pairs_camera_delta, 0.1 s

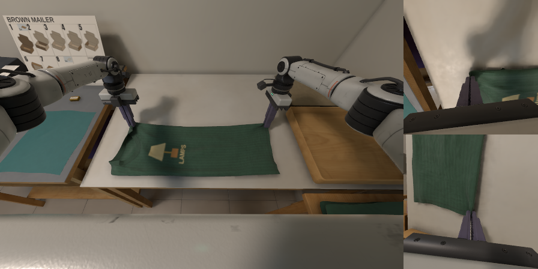R 302 -49 686, 0 72 69, 0 -69 72, 4. L -327 -51 687, 0 71 70, 100 0 0, 2. Base. Head 0 56. Camera 1357, 0 -56 -83

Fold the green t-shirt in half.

R: position x=+0 y=-1 z=-9 rotation rx=-0.1 ry=+0.0 rz=+0.0 grip=-4 | L: position x=+0 y=+0 z=-9 rotation rx=+0.0 ry=-0.1 rz=+0.0 grip=-2 | head pan=+0.1 tilt=-0.1
